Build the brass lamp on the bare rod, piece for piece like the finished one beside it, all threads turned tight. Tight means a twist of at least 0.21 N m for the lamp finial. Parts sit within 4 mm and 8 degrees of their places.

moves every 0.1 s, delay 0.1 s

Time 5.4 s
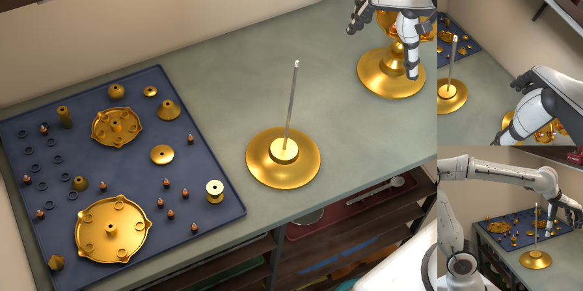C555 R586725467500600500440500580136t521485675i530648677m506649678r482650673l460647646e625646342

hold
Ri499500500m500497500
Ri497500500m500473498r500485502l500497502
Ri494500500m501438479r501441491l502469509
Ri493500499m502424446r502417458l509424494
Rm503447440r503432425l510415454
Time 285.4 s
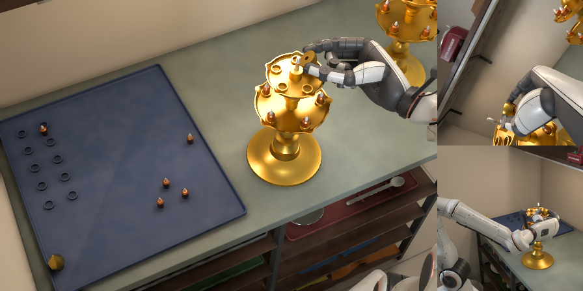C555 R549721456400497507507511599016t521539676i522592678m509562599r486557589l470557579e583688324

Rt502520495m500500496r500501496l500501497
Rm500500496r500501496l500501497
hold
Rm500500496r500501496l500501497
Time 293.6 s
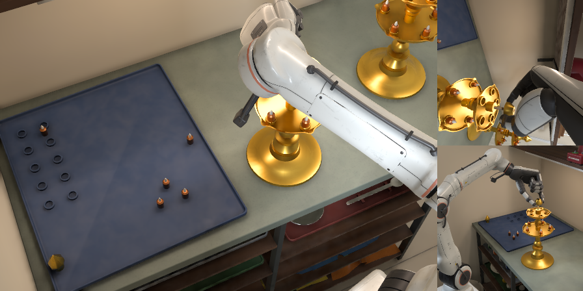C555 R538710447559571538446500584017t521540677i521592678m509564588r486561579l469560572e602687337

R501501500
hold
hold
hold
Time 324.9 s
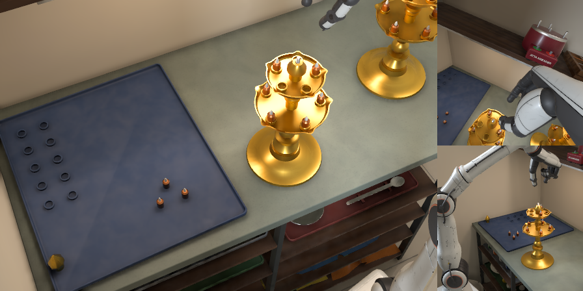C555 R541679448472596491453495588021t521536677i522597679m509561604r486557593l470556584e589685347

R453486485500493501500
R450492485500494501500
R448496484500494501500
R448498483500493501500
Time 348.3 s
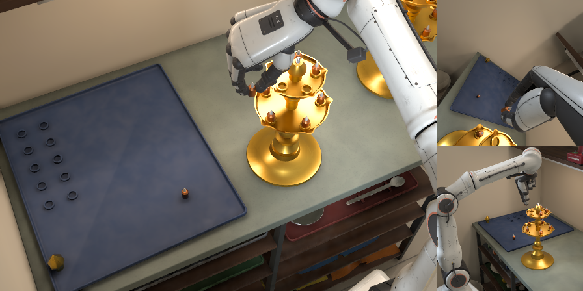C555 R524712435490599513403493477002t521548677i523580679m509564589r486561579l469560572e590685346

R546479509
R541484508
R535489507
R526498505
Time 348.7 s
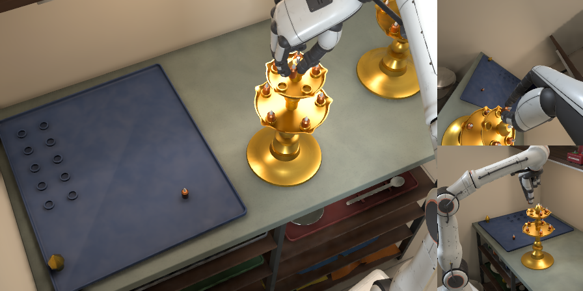C555 R540706438490599513403493477002t521548677i523580679m509564589r486561579l469560572e589685349

R518507503
R510515501
R505518500
R502512500
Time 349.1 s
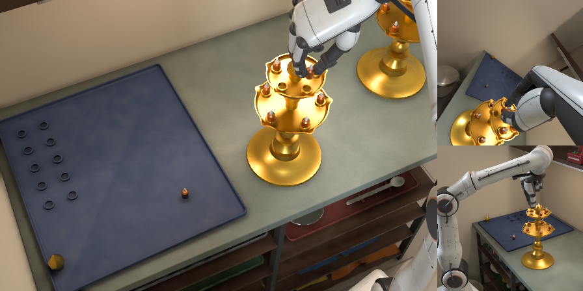C555 R545711439491599512403494477002t521548677i523580679m509564589r486561579l469560572e589685347

Rt503513496
hold
hold
R501508498
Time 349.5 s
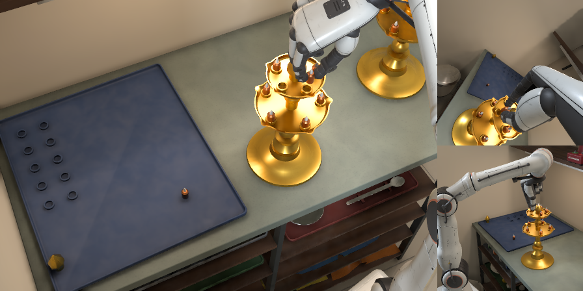C555 R545713439492599512403495477002t521548677i523580679m509564589r486561579l469560572e589685347

R502515497
R501512497
R501504499
R501501500
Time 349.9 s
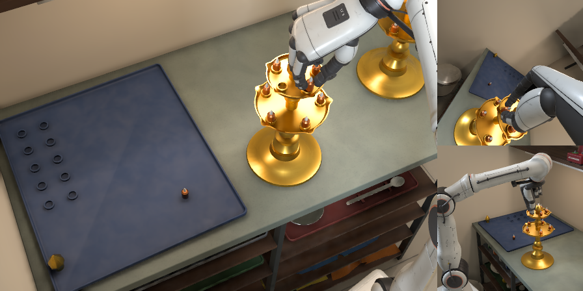C555 R545717438492599512403495477002t521548677i523580679m509564589r486561579l469560572e589685345

R500500501
hold
R499500500
hold
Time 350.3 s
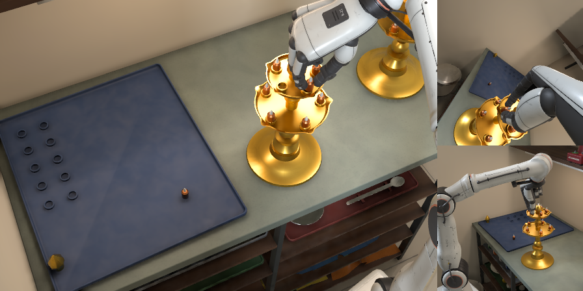C555 R545718438492599512403495477002t521548677i523580679m509564589r486561579l469560572e589685345

R499500499
R500500498
hold
R502500499
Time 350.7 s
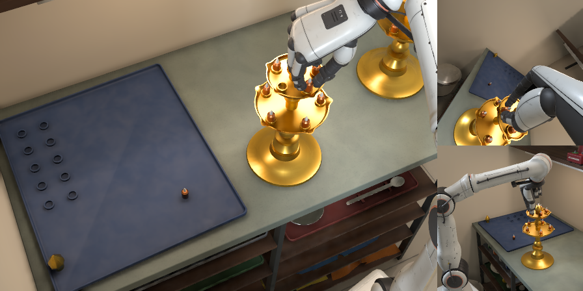C555 R545718438492599512403495477002t521548677i523580679m509564589r486561579l469560572e589685344

R502501500
R502501502
hold
R499501502
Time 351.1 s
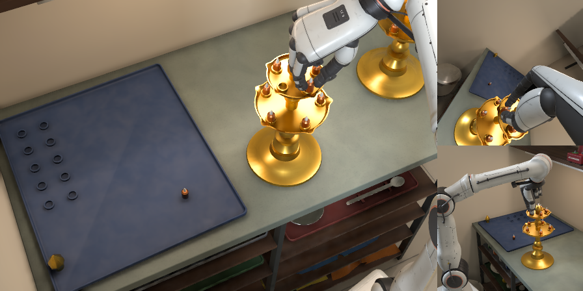C555 R546718438492599512403495477002t521548677i523580679m509564589r486561579l469560572e589685345

R498501501
R498501500
R499501498
hold
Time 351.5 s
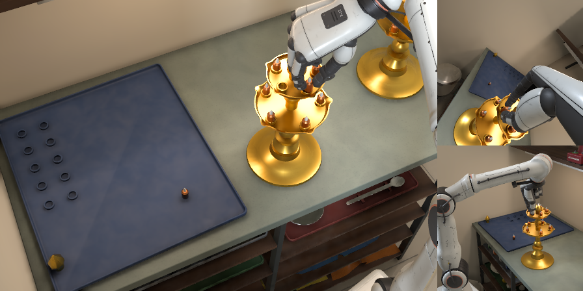C555 R545718438492599512403495477002t522548676i523580679m509564589r486561579l469560572e589685345

R501501498
R501502499
R501502500
hold
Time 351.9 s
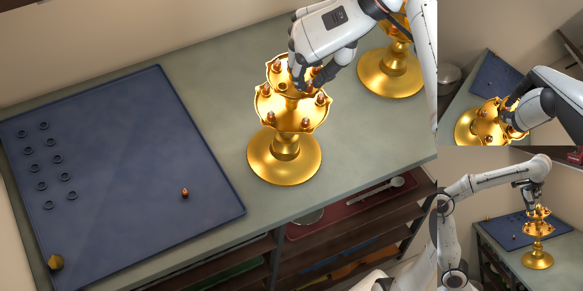C555 R545718438492599513403495477002t521548676i523580679m509564589r486561579l469560572e589685344

hold
R501499500
R501496500
R501496499
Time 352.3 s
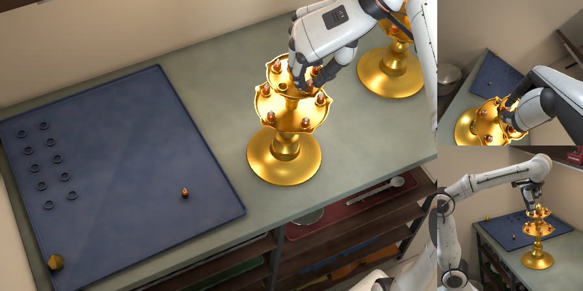C555 R545717438492599512403495477002t521548676i523580679m509564589r486561579l469560572e589685345

R501498499
R501500500
R501500501
hold
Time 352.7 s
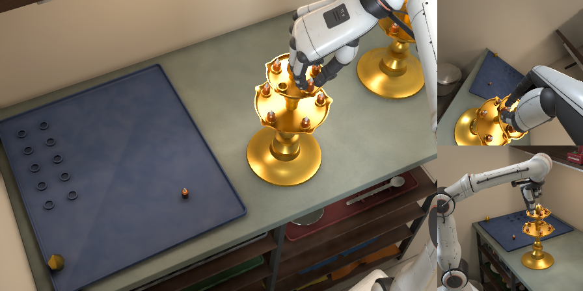C555 R546717438492599512403495477002t522548676i523580679m509564589r486561579l469560572e589685345

R500500501
R498500501
hold
R498500499
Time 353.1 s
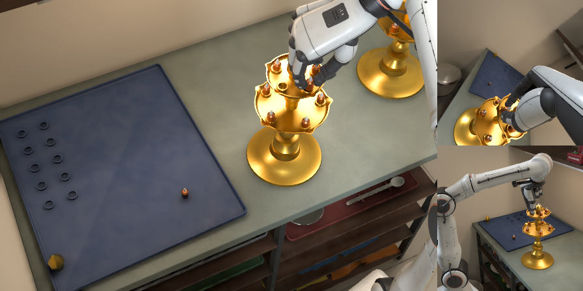C555 R545717439492599512403495477002t522548676i523580679m509564589r486561579l469560572e589685345

R499500498
R500500497
R501499497
R502500498
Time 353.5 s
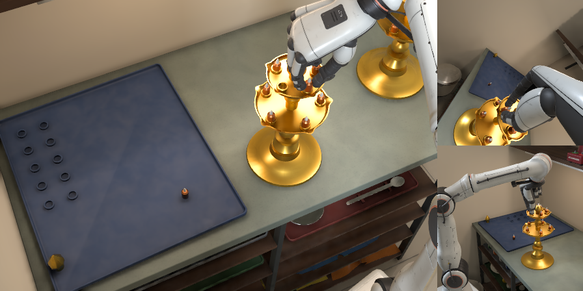C555 R545717438492599512403495477002t522548676i523580679m509564589r486561579l469560572e589685344

R503500499
R503500500
R502500501
R502500502
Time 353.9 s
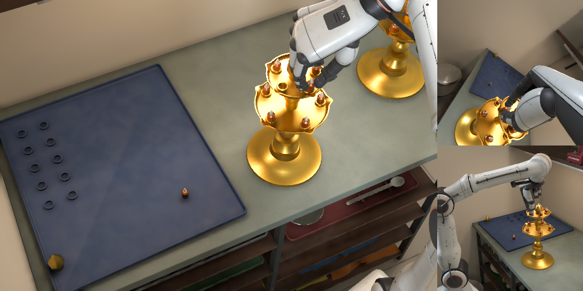C555 R546717438492599512403495477002t522548676i523580679m509564589r486561579l469560572e589685344

R501500502
R500500502
R498500502
R498500501
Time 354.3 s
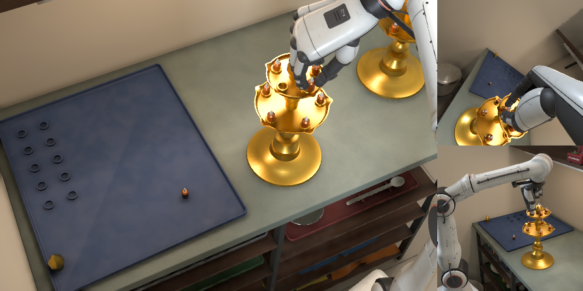C555 R546718439492599512403495477002t522548676i523580679m509564589r486561579l469560572e589685345

R498500499
R499501498
R501501498
R501501498
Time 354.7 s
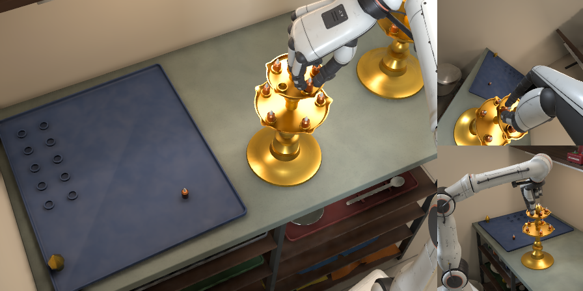C555 R545718438492599512403495477002t521548676i523580679m509564589r486561579l469560572e589685345

R501502499
hold
hold
hold
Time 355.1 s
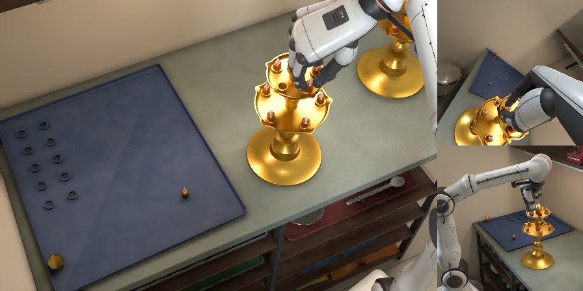C555 R545718438492599513403495477002t521548676i523580679m509564589r486561579l469560572e589685344

R500495500
R500489501
R500486501
R500487501
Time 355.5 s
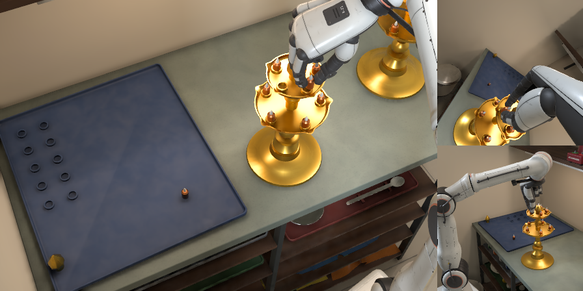C555 R545714438492599512403495477002t522548676i523580679m509564589r486561579l469560572e589685346

R499492500
hold
hold
R501499500
hold
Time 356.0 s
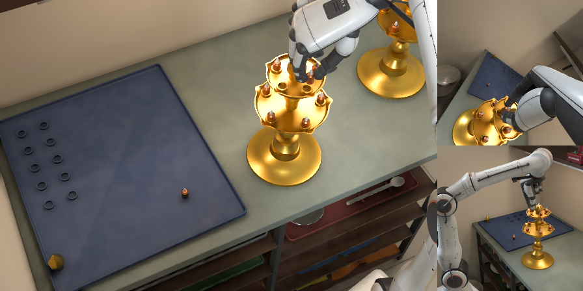C555 R545712439492599512403495477002t522548676i523580679m509564589r486561579l469560572e589685347

R501501500
R501509499
R501515498
R501511498
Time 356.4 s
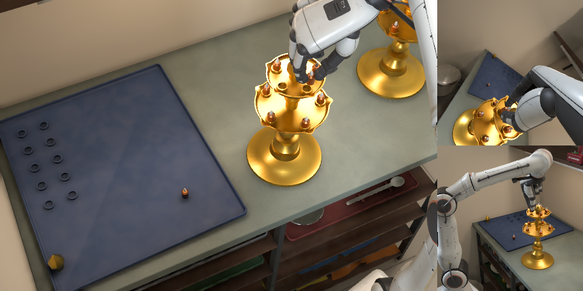C555 R545716438492599512403495477002t522548676i523580679m509564589r486561579l469560572e589685345

R501504499
R501501500
hold
R500500501
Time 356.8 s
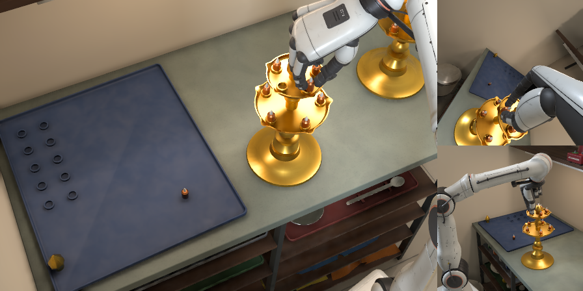C555 R546717438492599512403495477002t522548676i523580679m509564589r486561579l469560572e589685345

R499500501
R498500500
R499500499
R500500498
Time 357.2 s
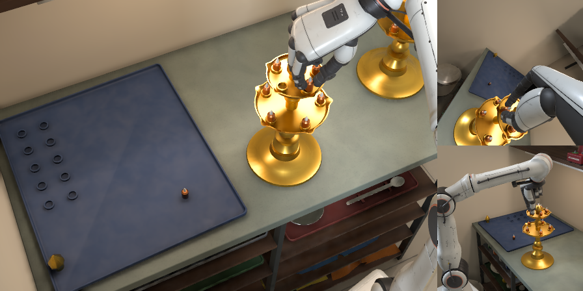C555 R545718438492599512403495477002t522548676i523580679m509564589r486561579l469560572e589685345

R501500498
R502500499
R502500500
R501501501
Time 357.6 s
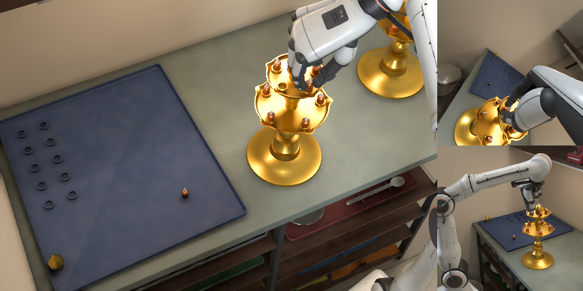C555 R545718438492599512403495477002t522548676i523580679m509564589r486561579l469560572e589685344

R501501502
R500501502
R498501501
hold
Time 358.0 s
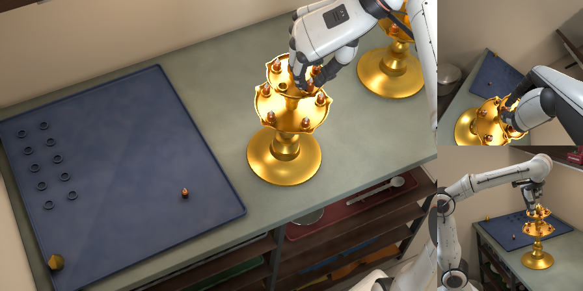C555 R545718439492599512403495477002t522548676i523580679m509564589r486561579l469560572e589685345

R499501499
R500501498
R501501497
R501502499
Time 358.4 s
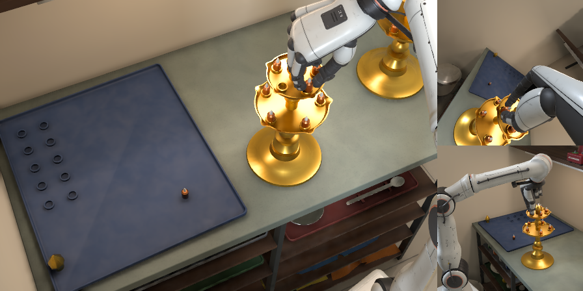C555 R545718438492599512403495477002t521548676i523580679m509564589r486561579l469560572e589685344

hold
R501502501
hold
hold
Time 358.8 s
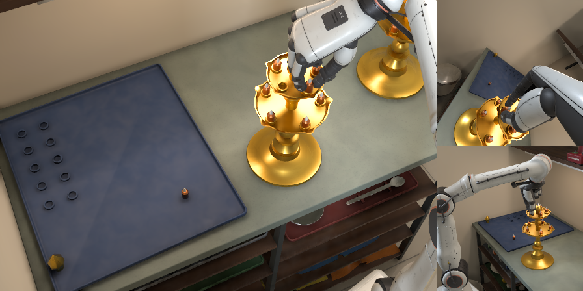C555 R545718438492599512403495477002t521549676i523580679m509564589r486561579l469560572e589685344

hold
R500495500
R500489500
R500486501
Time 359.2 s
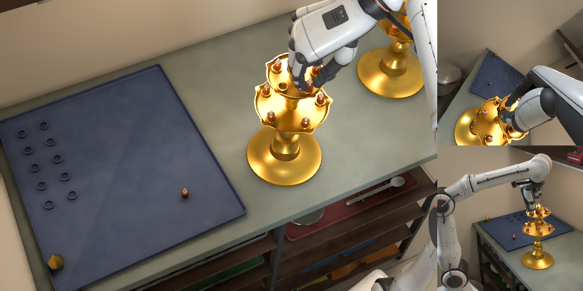C555 R545716438492599512403495477002t522548676i523580679m509564589r486561579l469560572e589685345

R500486501
R500491500
hold
hold
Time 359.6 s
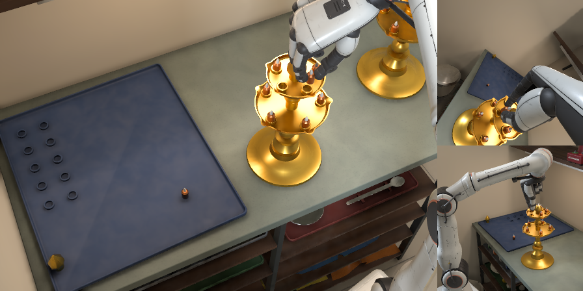C555 R545712439492599512403495477002t522548676i523580679m509564589r486561579l469560572e589685347

hold
Rt502512497i502486495
R500501500
R500508500
R499514499
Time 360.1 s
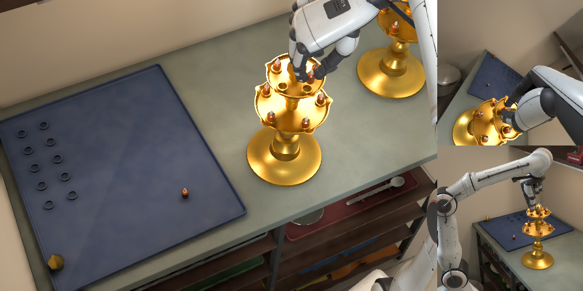C555 R545713439492599512403495477003t521548677i523579678m509564589r486561579l469560572e589685346

R499511498
R500505499
hold
R500500501
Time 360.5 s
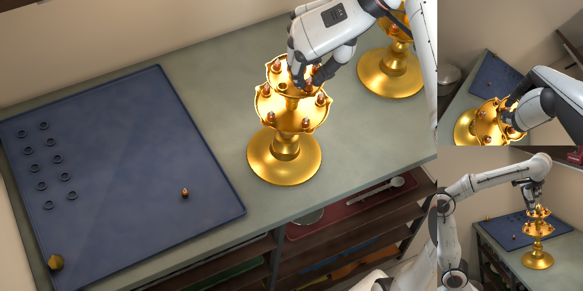C555 R545717438492599512403495477003t521548677i523579678m509564589r486561579l469560572e589685345

hold
R499500501
R499500500
R499500499
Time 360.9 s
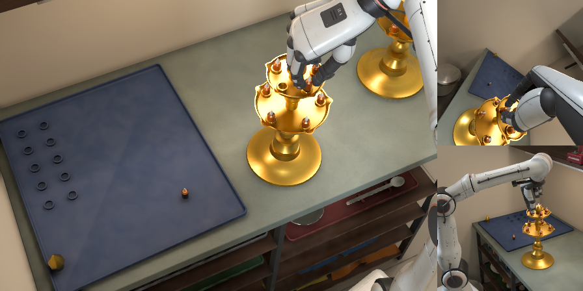C555 R544717439492599512403495477003t521548677i523579678m509564589r486561579l469560572e589685345

R500500498
R501500498
R502500499
R502500500
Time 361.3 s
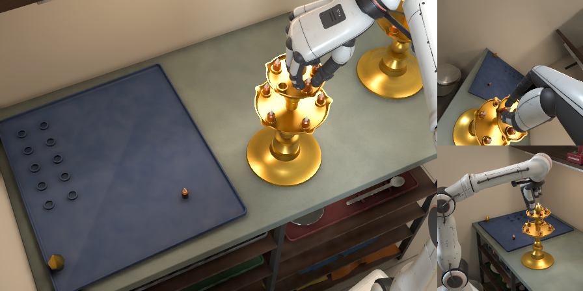C555 R544718438492599512403495477003t521548677i523579678m509564589r486561579l469560572e589685345

R502500501
R501500502
R499500502
R498500501
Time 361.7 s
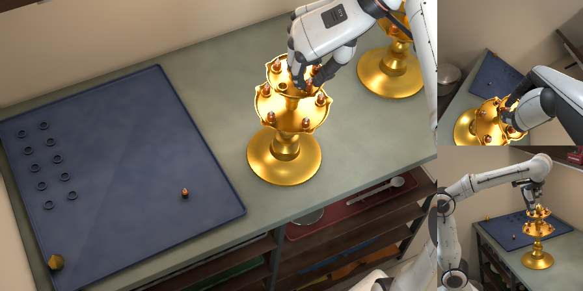C555 R545718439492599512403495477003t521548677i523579678m509564589r486561579l469560572e589685345

R498500499
R499500498
R500500497
R501500498
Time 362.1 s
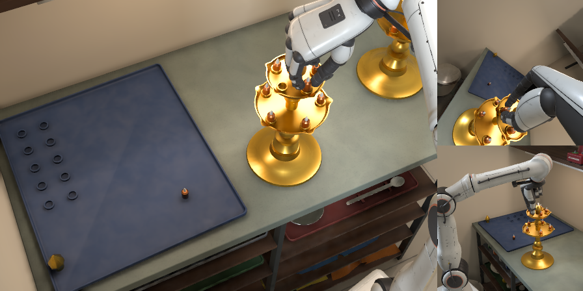C555 R544718439492599512403495477003t521548677i523579678m509564589r486561579l469560572e589685345

R502501499
R502502500
hold
hold
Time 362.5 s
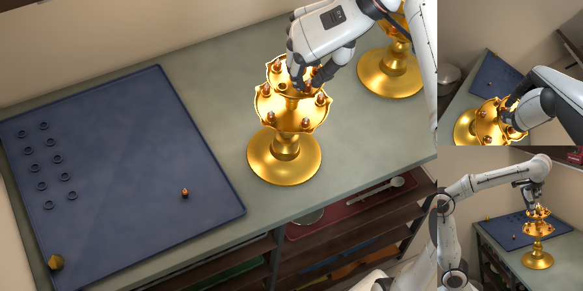C555 R545718438492599512403495477003t521548677i523579678m509564589r486561579l469560572e589685345

hold
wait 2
R500500500
hold
hold
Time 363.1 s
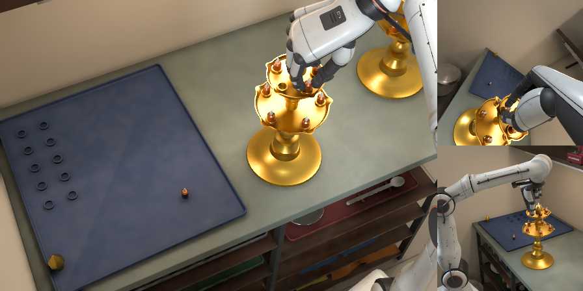C555 R544719439492599512403495477003t521548677i523579678m509564589r486561579l469560572e589685345

hold
R500501499
hold
hold
R501500500
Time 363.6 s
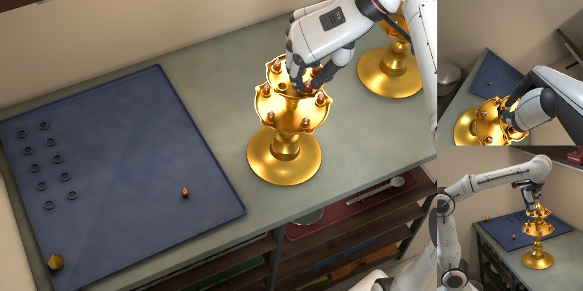C555 R544719438492599512403495477003t521548677i523579678m509564589r486561579l469560572e589685344

hold
hold
Rt502510498i502490497
Rt501503499i501497499
Rt500499500i500501500
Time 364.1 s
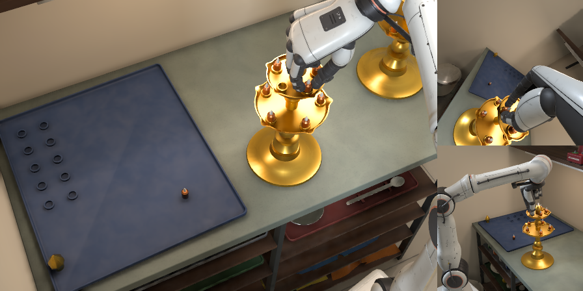C555 R544719438492599512403495477003t521548677i523580679m509564589r486561579l469560572e589685344

Rt500498500
Rt500498500i499501500
Rt500497500i499502500
Rt501495500i499504500
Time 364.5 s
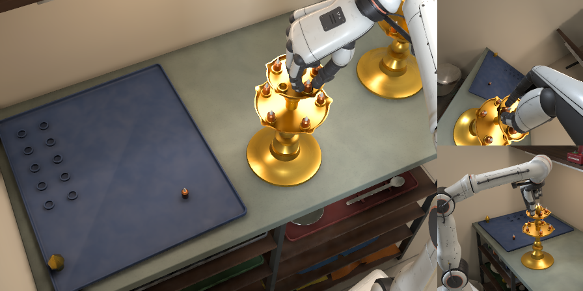C555 R544719438492599512403495477006t520545677i522582679m509564589r486561579l469560572e589685344

Rt501495500
Rt502495500
Rt502495501
R501498499t502494501i500504500m500499502r501499502l500499502
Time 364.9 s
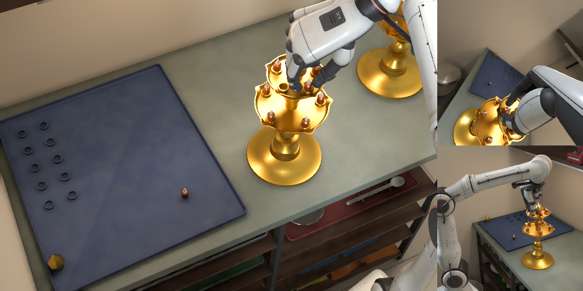C555 R544719438492599512403495476010t520543676i522585679m509564589r486561579l469560572e589685344

R501490499t502488501i499510500m500500503l499499502
R500481499t503485500i499511499m500498510r500497508l500497507
R498477498t500494500m500499506r499498506l501498504
R494480495t500503500i500503500m499499509l502498507
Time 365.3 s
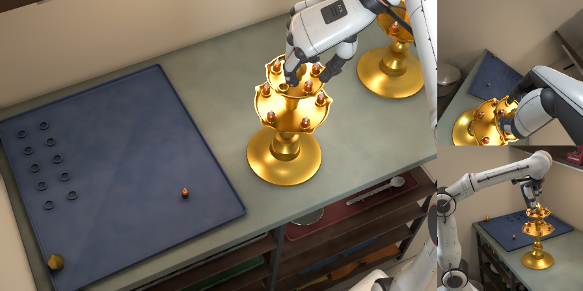C555 R544712438492599512403495477027t522530677i521596678m510562597r486558586l469557578e589685346

R489491492500502500500t499506500m499500508r500500503l501499506
R485504489500505500500l501499506
R480515484500508500500r500500503l500500503
R475524480500511501500r500500503
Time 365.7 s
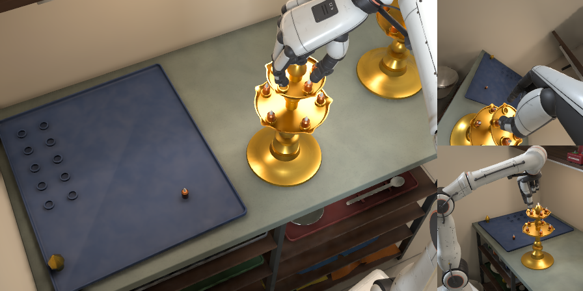C555 R537713433494599512401496484022t521536677i522597678m509562604r486558590l470555584e590685340

R471530478501513501500m500500501r500500503
R469533477501514501500r500500503l501500500
R468534478501514502500r500499502
R468534480501514502500
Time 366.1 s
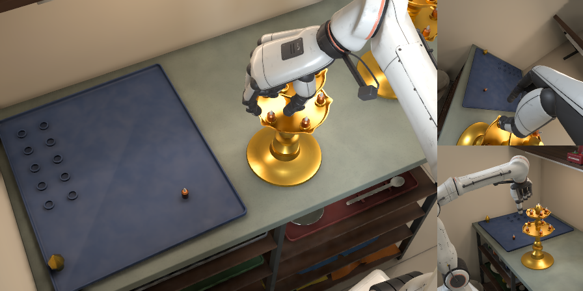C555 R522729423497599514400496507022t521536677i522597678m509561605r486557594l470556584e598688326

R467535483501514502500
R465536485501514502500
R465536490501514502500
R465536495501514502500
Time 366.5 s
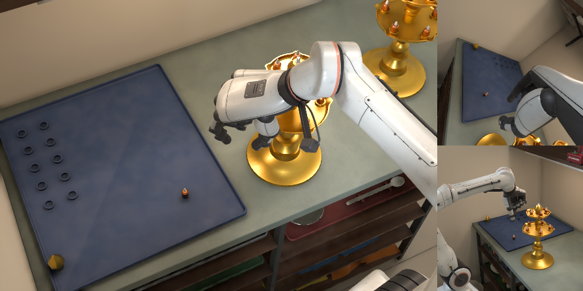C555 R509743418500599514403496526022t521536677i522597678m509561605r486557594l470556584e607690325

R464537501501514502500
R464536505501514502500
R464536509501514501500
R466536510501513501500
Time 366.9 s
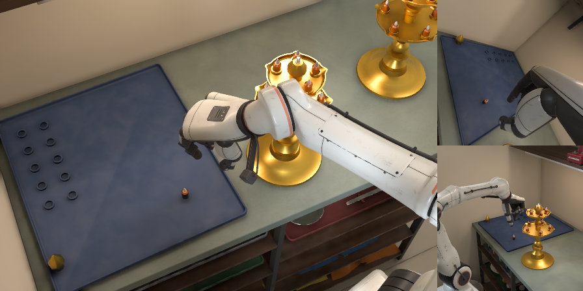C555 R494759420503599514411497546022t521536677i522597678m509561605r486557594l470556584e603687335

R471537508501510502500
R479535504501507502500
R488530500
R495523498501501501500
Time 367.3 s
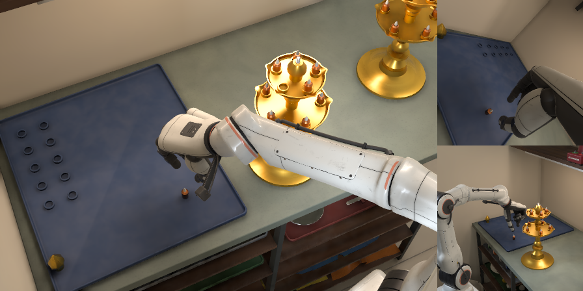C555 R484775422504599513417496556022t521536677i522597678m509561605r486557594l470556584e595685343

R499512499
R501504499501500501500
hold
hold
